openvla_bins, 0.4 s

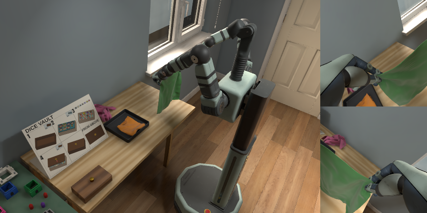R 133 -252 1784, -25 91 33, -85 -37 37, 0, tips 12 36 105, 19 42 105, 2 40 106, -10 38 102. L -1 -149 1634, 13 58 80, 78 44 -45, 0, tips 12 -40 104, 22 -43 106, 2 -39 105, -8 -36 47. Base. Camera 1194, 8 -78 -62

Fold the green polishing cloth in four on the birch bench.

128 131 135 128 128 128 0 128 128 128 128 128 128 128 128 128 128 128 128 127 131 136 128 128 128 0 128 128 128 128 128 128 128 128 128 128 128 128 128 128 128
